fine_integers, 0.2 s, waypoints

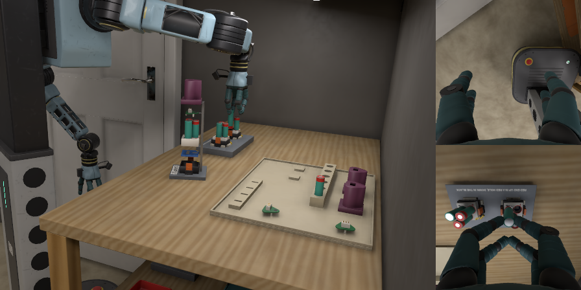R 524 -196 980, 0 0 -100, 88 48 0, 12, tips 19 -13 131, 19 15 131, -19 6 127, -19 -6 127. L 182 249 588, 0 0 -100, 0 -100 0, 112, tips 19 66 131, 19 -66 131, -19 -66 131, -19 66 131. Base. Camera -372 -1151 1224, 63 73 -27, 77 -64 5
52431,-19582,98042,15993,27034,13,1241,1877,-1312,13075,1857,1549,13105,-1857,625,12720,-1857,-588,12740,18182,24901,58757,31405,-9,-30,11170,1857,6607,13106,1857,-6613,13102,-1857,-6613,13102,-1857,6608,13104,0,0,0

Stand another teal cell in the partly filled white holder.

52561,-19687,97672,15792,26962,64,0,1887,-334,12590,2057,-247,12310,-1857,46,12411,-1857,81,12497,18184,24903,58763,31407,-9,-15,11170,1857,6611,13103,1857,-6614,13101,-1857,-6613,13101,-1857,6614,13101,16,7,5
